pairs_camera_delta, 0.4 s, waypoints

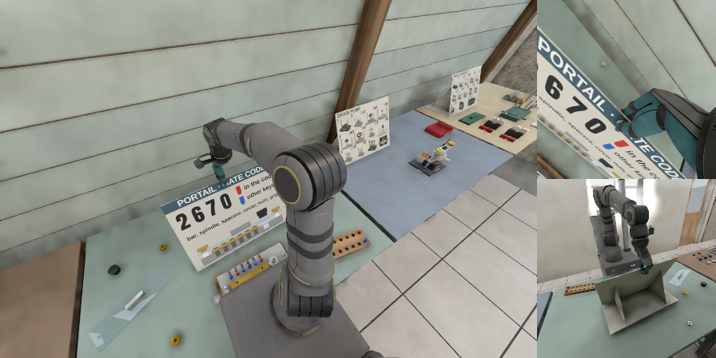R -154 16 665, 22 87 43, -49 -28 82, 0, tips 13 34 104, 21 44 106, 7 44 105. Base. Camera 762, 0 -68 -74

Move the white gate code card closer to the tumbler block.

position x=+23 y=+16 z=-38 rotation rx=+7.6 ry=-3.4 rz=+3.6 thumb thumb_x=+3 thumb_y=+27 thumb_z=-14 index index_x=-4 index_y=-14 index_z=-7 middle middle_x=-3 middle_y=-12 middle_z=-6
